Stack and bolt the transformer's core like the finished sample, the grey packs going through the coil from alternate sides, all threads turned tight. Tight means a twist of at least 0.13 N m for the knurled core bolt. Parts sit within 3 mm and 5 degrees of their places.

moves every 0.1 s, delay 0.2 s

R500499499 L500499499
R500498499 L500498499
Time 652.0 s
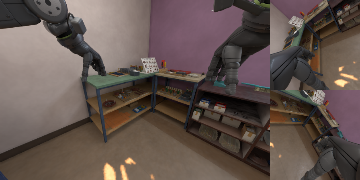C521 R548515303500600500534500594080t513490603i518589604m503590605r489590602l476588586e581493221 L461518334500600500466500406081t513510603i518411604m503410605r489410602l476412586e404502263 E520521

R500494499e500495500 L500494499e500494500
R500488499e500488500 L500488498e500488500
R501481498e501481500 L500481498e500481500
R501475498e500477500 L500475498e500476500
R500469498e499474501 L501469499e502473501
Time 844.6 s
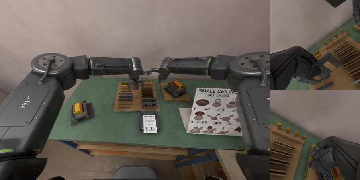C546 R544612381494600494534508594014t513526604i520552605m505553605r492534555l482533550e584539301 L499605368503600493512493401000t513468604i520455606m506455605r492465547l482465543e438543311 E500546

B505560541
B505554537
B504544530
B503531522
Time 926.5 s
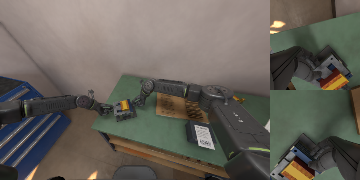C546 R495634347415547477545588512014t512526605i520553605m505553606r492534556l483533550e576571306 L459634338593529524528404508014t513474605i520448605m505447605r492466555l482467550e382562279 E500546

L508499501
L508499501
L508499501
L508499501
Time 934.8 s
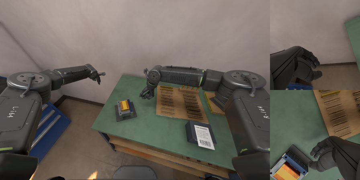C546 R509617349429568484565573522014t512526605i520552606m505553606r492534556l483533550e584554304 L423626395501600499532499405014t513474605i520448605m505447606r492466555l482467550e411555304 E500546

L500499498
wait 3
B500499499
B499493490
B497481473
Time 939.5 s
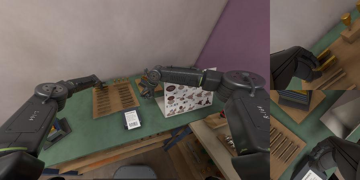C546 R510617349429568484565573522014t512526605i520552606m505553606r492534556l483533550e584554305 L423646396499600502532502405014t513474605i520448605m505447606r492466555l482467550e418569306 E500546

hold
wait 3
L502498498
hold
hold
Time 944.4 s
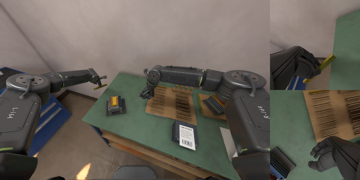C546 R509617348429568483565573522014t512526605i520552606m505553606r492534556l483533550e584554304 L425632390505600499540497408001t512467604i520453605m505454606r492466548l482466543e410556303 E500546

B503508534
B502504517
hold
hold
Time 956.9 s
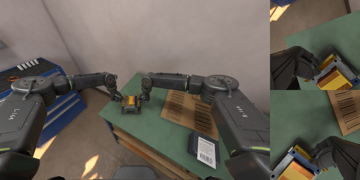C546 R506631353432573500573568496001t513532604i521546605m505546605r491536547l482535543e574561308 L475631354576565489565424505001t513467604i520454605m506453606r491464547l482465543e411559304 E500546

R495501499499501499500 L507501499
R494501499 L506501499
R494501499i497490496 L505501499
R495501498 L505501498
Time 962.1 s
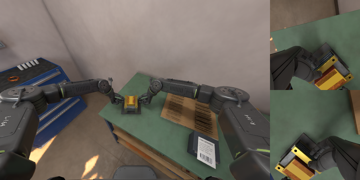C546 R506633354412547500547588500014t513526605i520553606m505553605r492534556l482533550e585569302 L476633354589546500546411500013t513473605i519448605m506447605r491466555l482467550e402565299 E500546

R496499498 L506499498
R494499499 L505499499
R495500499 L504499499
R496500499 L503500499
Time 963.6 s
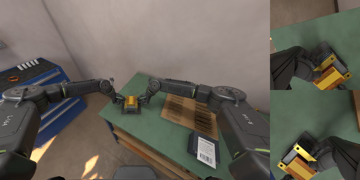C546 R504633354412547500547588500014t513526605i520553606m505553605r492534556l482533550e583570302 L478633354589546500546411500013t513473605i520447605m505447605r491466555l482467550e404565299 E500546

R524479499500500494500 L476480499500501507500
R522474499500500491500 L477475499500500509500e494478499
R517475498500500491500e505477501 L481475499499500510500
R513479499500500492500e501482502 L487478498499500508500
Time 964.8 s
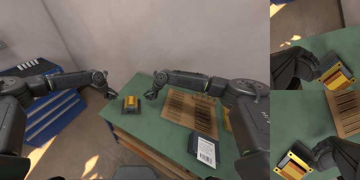C546 R516622354419559501559581499014t513526605i520553606m505553605r492534556l482533550e590559301 L466622354581559500559419500013t513473605i520447605m505447605r491466555l482467550e399554297 E500546

Lt499515502i498483502m499512488
Lt500528501i495472501m500515474
Lt501531498i496471498m501512465
Lt501523496i495480496m501505473
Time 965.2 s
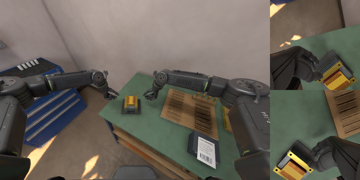C546 R516622354419559501559581499014t513526605i520553606m505553605r492534556l482533550e590559301 L466622354581559500559419500023t512482606i519437607m504456597r491466555l482467550e399554297 E500546

Li496491497m500501487
Lm500501495
Lm500499496
hold
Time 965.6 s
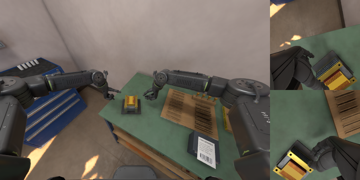C546 R516622354419559501559581499014t513526605i520553606m505553605r492534556l482533550e590559301 L466622354581559500559419500058t513509603i513412604m505464566r491466555l482467550e399554297 E500546

hold
Rt500494501i499507501m499495497
Rt499482502i498520502m499486485
Rt500471500i497529500m499484471
Rt500470498i494528497m500490467
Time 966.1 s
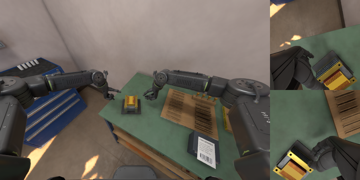C546 R516622354419559501559581499015t513525605i520554606m505552604r492534556l482533550e590559301 L466622354581559500559419500060t513510603i513413604m505463562r491466555l482467550e399554297 E500546

Rt501479497m500498475
Ri495508497m501500487
Ri498503499m501500494
hold
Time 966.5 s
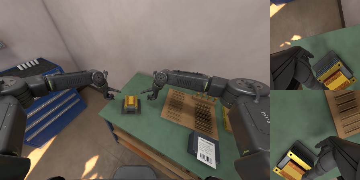C546 R516622354419559501559581499055t513493604i515586605m504536569r492534556l482533550e590559301 L466622354581559500559419500060t513510603i513413604m505463562r491466555l482467550e399554297 E500546

hold
hold
R507499500501498499500t500503501i500496501 L498499499501502501500t500490502i500504501
R514499501502496497500t500509501i500491501 L496498500502504503500t500484502i500510501
R524498503503493495500t500511501i500489501 L492497502503507506500t500483501i500512500
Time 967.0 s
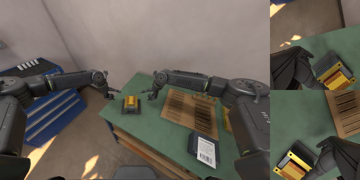C546 R516622354419559501559581499060t513490603i513589604m505536563r492534556l482533550e590559301 L466622354581559500559419500060t513510603i513413604m505463562r491466555l482467550e399554297 E500546

R533498505504491493500t500512500i500487500 L489496504505509508500t500487500i500509499
R542498507506489491500t500511500i500488500 L484494507506512511500t500489500i500508499
R550498507507487489500t500512500i500488500 L479491509507514513500t500488500i500511500
R555497508508485487500t500513500i500488500 L473488513508515514500i500513500
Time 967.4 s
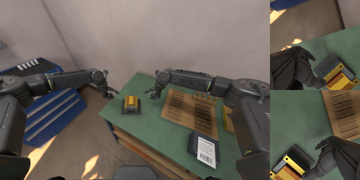C546 R523621355422563497562578506043t513501605i513576605m505536563r492534556l482533550e592559299 L463621355577563496563423493036t513493604i513426605m505463562r491466555l482467550e399553297 E500546

R558497508508484486500t500511500i500495500e516491488 L468486515509516515500t500499500i500503500
R558497509508484486500t500508500i500495500e515491488 L464484518509516515500t500494499i501507499m500500499r500500499l500500499
R559498509509484486500t500499500i500496500e515492488 L461483520509516515500t500498500i500504500m500500501r500500501l500501500
R559498509509484486500t500504499i501490499m500500498r500500498l500500499e514495488 L458484523509516516500t500497500i500505500m500501500r501500500
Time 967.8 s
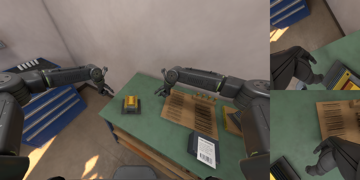C546 R538621357431572492569569521023t513514605i513563605m505536563r492534556l482533550e598556295 L456619358568573491570432478020t513482605i513437605m505463562r491466555l482467550e399550297 E500546

R559498509509483486500t500500499i500499500m499500500r500500499l501500500e514496487 L455485524509516516500t499501500i499499500m500500501r500500501
R558497509508483486500t500508499i500495499m500500499l500500499e513496487 L454487525509516516500t500498500i500502500
R558497508508484486500t499500500i499503500m500500501r500500501l500500501e513497487 L452490525509515516500t500501500i499500500
R558498508508484486500e513499486 L451494526509515516500
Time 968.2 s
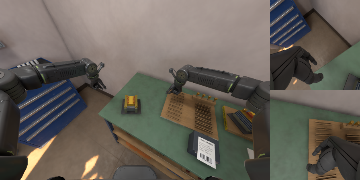C546 R559621360445583488573555541015t513518604i513556605m505536562r492534555l482533550e603554290 L442614366551585488575449457015t513480604i513441605m505464562r492466555l482468550e399546296 E500546

R559497508509484486500t500498501e513500486 L451497526509515516500t500501500
R558498508509484486500e511500488 L453502525508515515500
R559498508509484486500 L456506523508515515500
R558498507509484486500 L462509520507513513500
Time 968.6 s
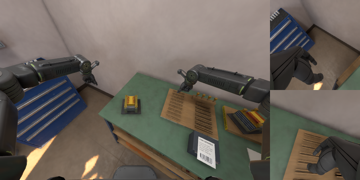C546 R582621364464592487570536562015t512520604i513558605m505536562r492534555l482533551e608553285 L423611376530595489572470437016t513481604i512441605m505463563r491466556l482468550e398545296 E500546

R558498507509484486500 L469510516506511511500
R556498507508484487500 L477510511505508508500
R553498506508485487500 L484507508504505506500
R546498505507487489500 L490504504
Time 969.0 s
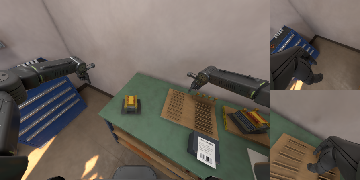C546 R602620367481598491561519577015t513520605i513559605m505536562r492534556l482533551e612554280 L409614384514599493564486425016t513480604i512441605m505463563r491466556l482468550e399548297 E500546

R538499504506490490500
R528499503504493493500
R520499502503495495500
R511499500502497497500e499498503 L500500498500501500500
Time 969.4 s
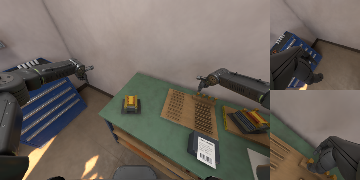C546 R619620370495600497549505587015t513520605i513559605m505536562r492534556l482533551e614555277 L405616386509600496561491422016t513480604i512441605m505463563r491466556l482468550e399550297 E500546

Re499499501
hold
hold
hold
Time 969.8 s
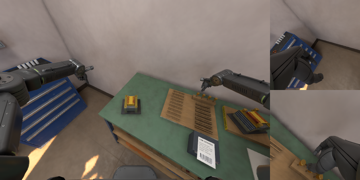C546 R625620370500600499545501589015t513520605i513559605m505536562r492534556l482533551e615555276 L405616386508600496561492421016t513480604i512441605m505463563r491466556l482468550e399550297 E500546

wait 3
R498499499
R497499499
hold
hold
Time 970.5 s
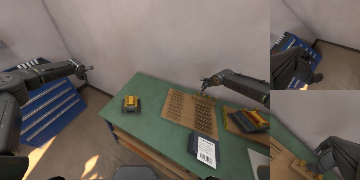C546 R625620370500600500545500589015t513520605i513559605m505536562r492534556l482533551e615555276 L405615386508600496561491421016t513480604i512441605m505463563r491466556l482468550e399550297 E500546

hold
R500506499500500501500
R501513499
R501522500499500501500
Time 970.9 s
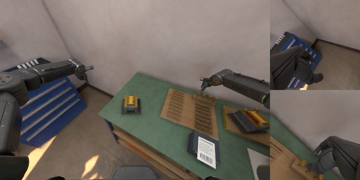C546 R624620371500600500545500589015t513520605i513559605m505536562r492534556l482533551e615555276 L405615386508600496561491421016t513480604i512441605m505463563r491466556l482468550e399550297 E500546

R501525500499500501500
R500524499
R500520499
R500515498
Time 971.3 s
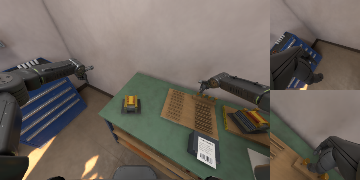C546 R624627371499600499545502589015t513520605i513559605m505536562r492534556l482533551e613557278 L405615386508600496561491421016t513480604i512441605m505463563r491466556l482468550e399550297 E500546

R500512498
R499507499
R499503499
hold
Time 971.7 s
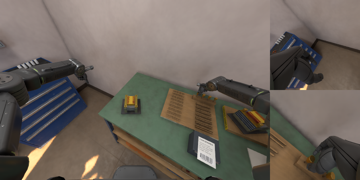C546 R625633371498600499545502589015t513520605i513559605m505536562r492534556l482533551e612560280 L405615386508600496561492421016t513481604i512441605m505463563r491466556l482468550e399550297 E500546

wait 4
R500498498
hold
hold
hold
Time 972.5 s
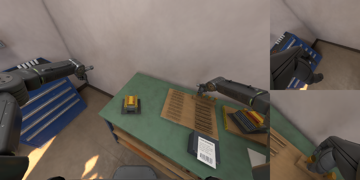C546 R625633371498600499545502589015t513520605i513559605m505536562r492534556l482533551e612561280 L405615386508600496561491421016t513481604i512441605m505463563r491466556l482468550e399550297 E500546

Rt500505500i500498501
Rt500507500i500496501
Ri500495500
Rt500506500i501493500
Rt500505500i501493500
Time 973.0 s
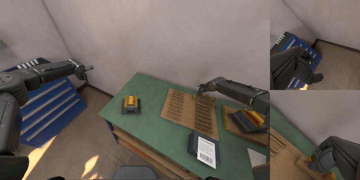C546 R625633371498600499545502589009t513525605i513556606m505536562r492534556l482533551e612561280 L405615386508600496561491421016t513480604i512441605m505463563r491466556l482468550e399550297 E500546

Rt500502499i500497499
Rt500507497i500493497m500500499r500500499l500500499
Rt501512496i501489496m500500497r500500497l501500498
R500498499t501515495i502487495
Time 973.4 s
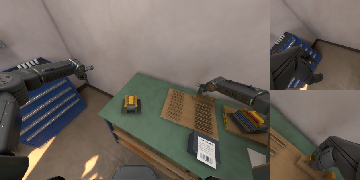C546 R625633371498600499545502589006t513526605i513553606m505536562r492534556l482533551e612561280 L405615386508600496561491421016t513480604i512441605m505463563r491466556l482468550e399550297 E500546

R499493499m500500497l501500498
R499485499i502486495m500500497r500500498l501500498e500492501
R499476499r500500498
R498468499500499500500t502515495m500500497r500500498l500500498
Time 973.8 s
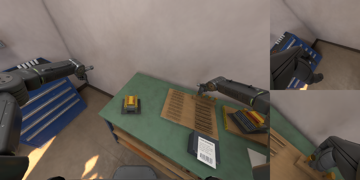C546 R625632371499600499545502589004t513528604i513552605m505537559r492534553l483533548e612561279 L405615386508600496561491421016t513480604i512441605m505463563r491466556l482468550e399550297 E500546

R491459501500497500500r500500498l500500498
R484451503500495500500m500500497r500500498
R474445506500492500500r500500498l500500498
R467442507499489500500
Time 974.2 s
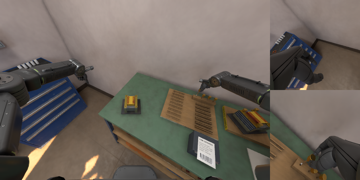C546 R624624371498600499544502590004t513528604i513552605m505537556r492534551l482533546e614557278 L405616386508600496561491421016t513480604i512441605m505463563r491466556l482468550e399550297 E500546

R464441508499488500500m500501498r500501498l500501498e495478505
R463440509499487500500e492477509
R464439510500487500500e490477511
R463439510500486500500
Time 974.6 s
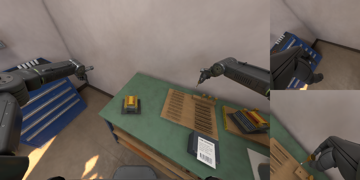C546 R613603374499600498533502594004t513528604i513552605m506537553r492534548l482534544e614550277 L405616386508600496561491421016t513480604i512441605m505463563r491466556l482468550e399550297 E500546

R463440509500486500500r499501499l500501500
R462441509500485500500
R460442510501485500500
R459444511501484500500
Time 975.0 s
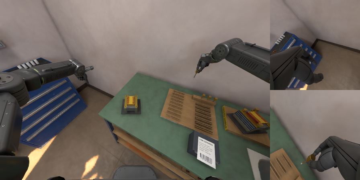C546 R601583378500600498517502598004t513528604i513552605m506538553r492535547l482535543e611543280 L405616386508600496561491421016t513480604i512441605m505463563r491466556l482468550e399550297 E500546

R456449511501483500500e474479521
R455456510501483500500
R457465509502484500500
R461475508502485500500
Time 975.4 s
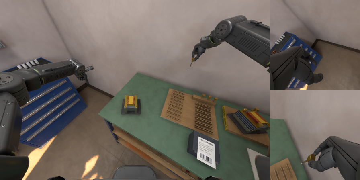C546 R587564382500600499498501600004t513528604i513552605m506538553r491535547l482535543e605536286 L405616386508600496561492421016t513480604i512441605m505463563r491466556l482468550e399550297 E500546

R469484505502488501500
R478491503501492501500
R487495501
R495497500500498500500
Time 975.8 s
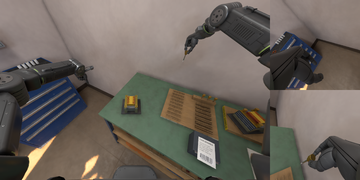C546 R575556385500600500482500598004t513528604i513552605m506538553r491535547l482535543e598532291 L405616386509600496561491421016t513480604i512441605m505463563r491466556l482468550e399550297 E500546

hold
R500499498
L500499499
hold
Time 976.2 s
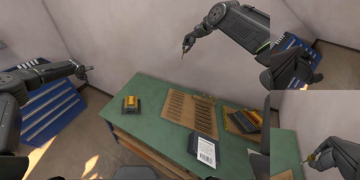C546 R572555385500600500479500598004t513528604i513552605m506538553r491535547l482535543e596532293 L405616386509600496561491421016t513481604i512441605m505463563r491466556l482468550e399550297 E500546

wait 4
R501500498
hold
hold
hold
B500500499
B499497491
B497493475
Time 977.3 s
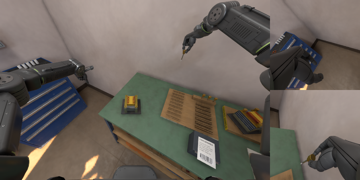C546 R573556385500600500479500598004t513528604i513552605m506538553r491535547l482535543e596532292 L405616386509600496561491421016t513481604i512441605m505463563r491466556l482468550e399550297 E500546

R502499498 B495489458
B493485444
B492482435
B491481431
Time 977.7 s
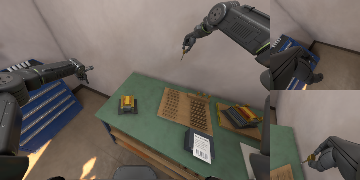C546 R573555385500600500479500598004t513528604i513552605m506538553r491535547l482535543e600532290 L405617386509599496561491421016t513480604i512441605m505463563r491466556l482468550e403550298 E500546

B491482433
B492484441
B495488454
B497492470
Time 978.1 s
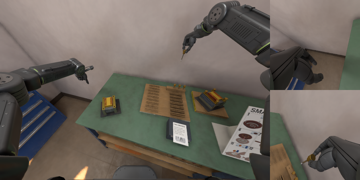C546 R572556385499600500479500598004t513528604i513552605m506538553r491535547l482535543e595532292 L404616386508600496561492421016t513480604i512441605m505463563r491466556l482468550e398550296 E500546

B499496486
B499496488
B500493475
B499488456
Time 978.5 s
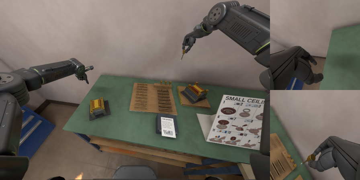C546 R572556386499600500479499598004t513528604i513552605m506538553r491535547l482535543e595532293 L404616386508600496561492421016t513481604i512441605m505463563r491466556l482468550e398550297 E500546

B499483442
B498480434
B498479431
B498480434
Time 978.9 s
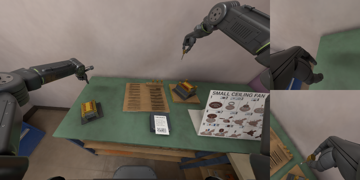C546 R573555385500600500479500598004t513528604i513552605m506538553r491535547l482535543e598532292 L405616386509600496561491421016t513480604i512441605m505463563r491466556l482468550e401550297 E500546

B498483442
B499487455
B499492472
B500496487
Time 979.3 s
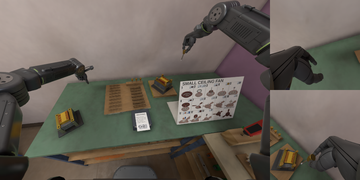C546 R572556385499600500479500598004t513528604i513552605m506538553r491535547l482535543e597532290 L404616386508600496561492421016t513480604i512441605m505463563r491466556l482468550e400550298 E500546

B501496486
B503492472
B504486454
B505482441
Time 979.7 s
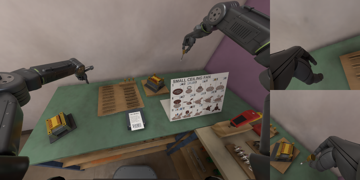C546 R573555386500600501479499598004t513528604i513552605m506538553r491535547l482535543e597532294 L405616387509600496561491421016t513480604i512441605m505463563r491466556l482468550e400550298 E500546

B506480433
B506480431
B505482436
B504485445
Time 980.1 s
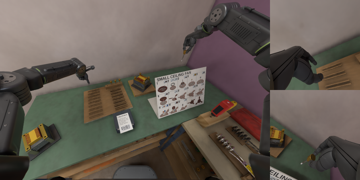C546 R574556386500600500479500598004t513528604i513552605m506538553r491535547l482535543e597533294 L406616387508600496561491421016t513480604i512441605m505463563r491466556l482468550e401550298 E500546

B503489459
B501493477
hold
hold
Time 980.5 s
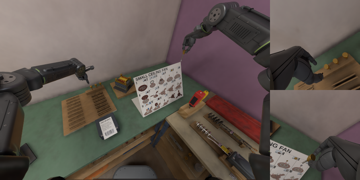C546 R573555386500600500479499598004t513528604i513552605m506538553r491535547l482535543e596533294 L405616387508600496561491421016t513481604i512441605m505463563r491466556l482468550e400550299 E500546

hold
hold
hold
hold
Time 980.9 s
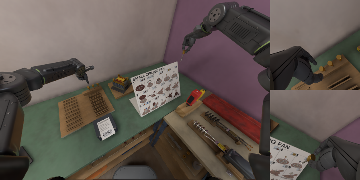C546 R573555386500600501479499598004t513528604i513552605m506538553r491535547l482535543e597533295 L405616387509600496561491421016t513480604i512441605m505463563r491466556l482468550e401550299 E500546

hold
hold
hold
hold
